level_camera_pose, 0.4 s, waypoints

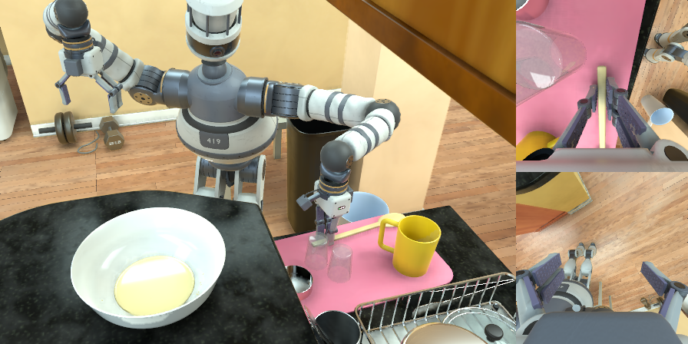R -404 563 1064, 0 100 0, -98 0 22, 120. L 169 806 867, 0 100 0, -39 0 92, 13. Camera 830, 0 58 81, 100 0 0
R399641516500600500402500522120 L542702467500600500461500592013

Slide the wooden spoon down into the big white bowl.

L528669465496598479491521597000
